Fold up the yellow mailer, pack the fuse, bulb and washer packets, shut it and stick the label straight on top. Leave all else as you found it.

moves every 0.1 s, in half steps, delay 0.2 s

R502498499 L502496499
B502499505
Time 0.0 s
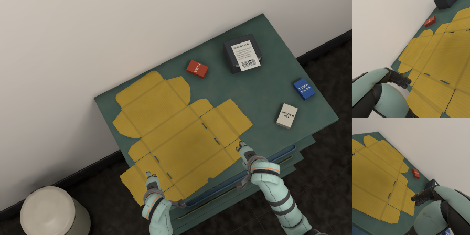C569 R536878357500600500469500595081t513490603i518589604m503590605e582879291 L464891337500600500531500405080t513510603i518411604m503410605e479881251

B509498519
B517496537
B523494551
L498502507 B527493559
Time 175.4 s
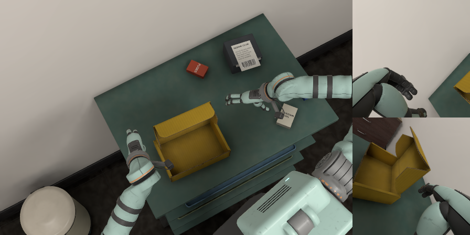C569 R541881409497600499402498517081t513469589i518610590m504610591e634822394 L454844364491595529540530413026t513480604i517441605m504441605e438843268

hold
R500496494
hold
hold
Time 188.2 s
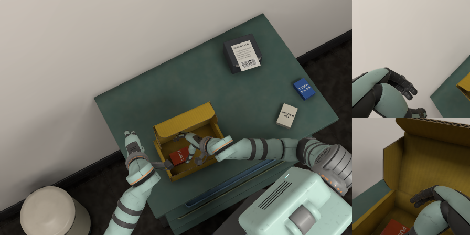C569 R490898374454586477452497587077t513495605i518584605m504584606e593880367 L451844362492595530541531414026t513480604i517441605m504441605e438843268

R602494504509482489500
R602498504511484488500
R602498504511484488500e599448525
R600500505509482489500e600434527
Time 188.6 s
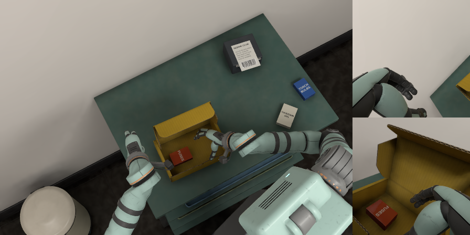C569 R510897375462590479442495581077t513495605i518584605m504584606e613874371 L452844362492595530541531414026t513480604i517441605m504441605e438843268

R601500510509482489500e598426521
R599500520511484488500e592412521
R596498531511484488500
R589498542511482488500
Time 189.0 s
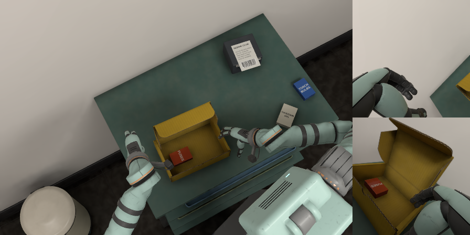C569 R532897378472594482432494573077t513495605i518584605m504584606e635858376 L452844362492595530541531414026t513480604i517441605m504441605e437843268

R585498548511482488500
R583498555511484488500
R580498558511484491500
R578498559511484491500
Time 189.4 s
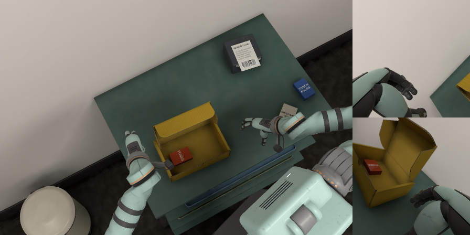C569 R554897391484598487421495561077t513495605i518584605m504584606e648832380 L452844362492595530541531414026t513480604i517441605m504441605e438843268

R578498559511484488500
R580496558511484488500
R578500556512484489500
R568516547511484491500
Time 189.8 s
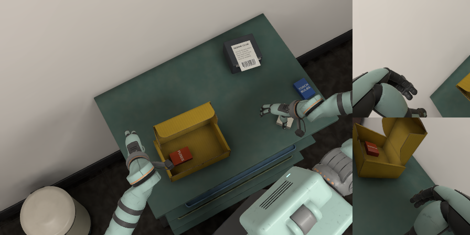C569 R572897404493600494413497550077t513495605i518584605m504584606e648807382 L452844362491595530541531414026t513480604i517441605m504441605e438843268

R554536538509486492500
R530556522508492493500
R510568505506494495500
R500544497
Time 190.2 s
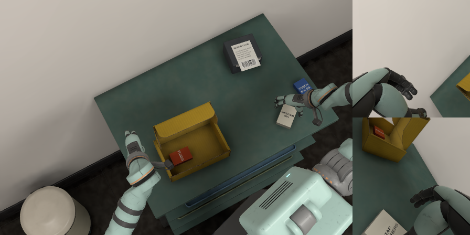C569 R582905412498600499409499542077t513495605i518584605m504584606e647806383 L452844362491595530541531414026t513480604i517441605m504441605e438843268

R499512496
hold
hold
hold
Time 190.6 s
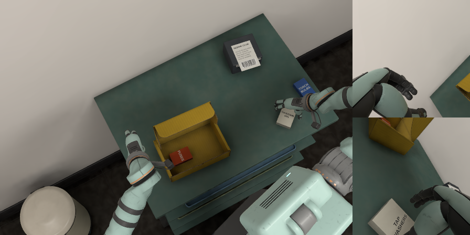C569 R582912412499600500409499541077t513495605i518584605m504584606e647812384 L452844362491595530541531414026t513480604i517441605m504441605e438843268

hold
R500512497499500498500t500505500i500494500m500496500
R502528496
R502534496i500495500m500496500
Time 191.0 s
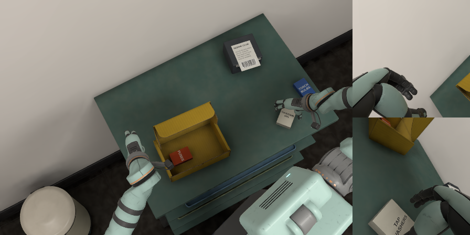C569 R582914412500600500409500541072t513497605i518581605m504582606e647813384 L452844362491595530541531414026t513480604i517441605m504441605e438843268

R500532497t500504500i500495500m500495500
R500518497t500504500i500495500
Rt500504500i500495500m500495500
R500498497t500504500i500495500m500495500
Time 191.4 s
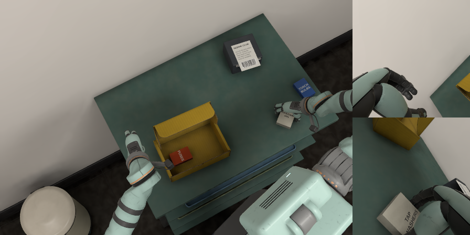C569 R582920411500600500409500541062t513501605i518575605m504577605e646820384 L452844362491595530541531414026t513480604i517441605m504441605e438843268

Rt500504500i500495500m500495500
R500496497t500504500i500499500m500495500
Rt500504500i500501500m500495500
Rt500499500m500495500
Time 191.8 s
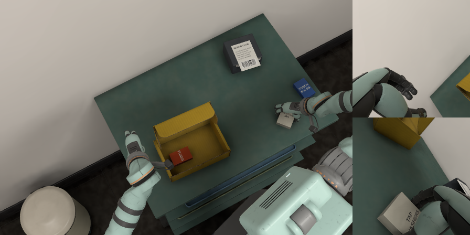C569 R582920411500600500409500541053t513505605i518571605m504572606e646820384 L452844362491595530541531414026t513480604i517441605m504441605e438843268

Rt500503500i500497500m500499500
Rt500510500i500492500m500498499
Rt500517499i500488500m500496499
Rt500517498i500490499m500495499
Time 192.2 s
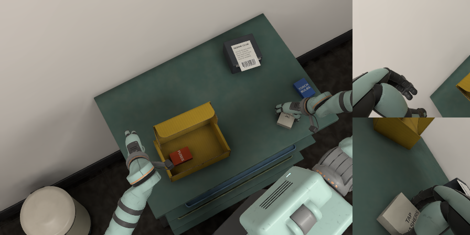C569 R582920411500600500409500541052t513506605i518570605m504570606e646820384 L452844362491595530541531414026t513480604i517441605m504441605e438843268

Rt501517498i499489499m500493499
hold
hold
R500476497
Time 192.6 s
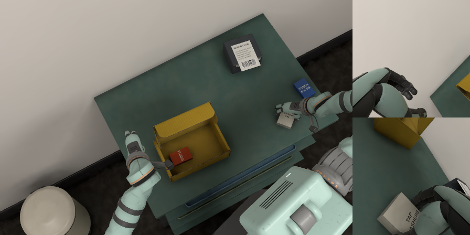C569 R582920411500600500409500541049t513508605i518569605m504570605e646820384 L452844362491595530541531414026t513480604i517441605m504441605e438843268

R500454497
R500436497
R500428497
R500452497
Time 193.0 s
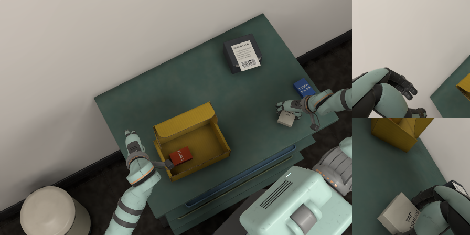C569 R582910412500600500409500541049t513508605i517569605m504570605e647812384 L452844362491595530541531414026t513480604i517441605m504441605e438843268

hold
R500496497
hold
hold
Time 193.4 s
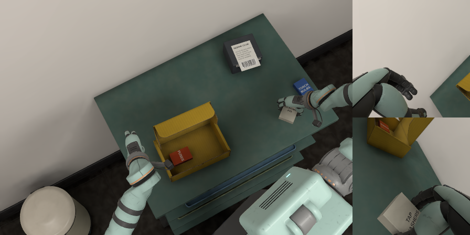C569 R582906411500600500409500541049t513508605i517569605m504570605e646806384 L452844362491595530541531414026t513480604i517441605m504441605e438843268

hold
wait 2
R500496494
hold
R500496497
